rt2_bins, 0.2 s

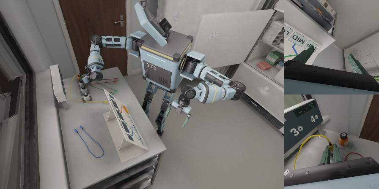R 454 -538 99, 14 -87 -47, -99 -16 0, 11. L 441 339 199, 42 -1 -91, 1 100 -1, 110. Base. Camera 1050 454 1031, -59 -36 -73, -56 83 5

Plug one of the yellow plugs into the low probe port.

0 128 128 127 128 128 128 255 128 128 128 128 128 128 0 128 128 128
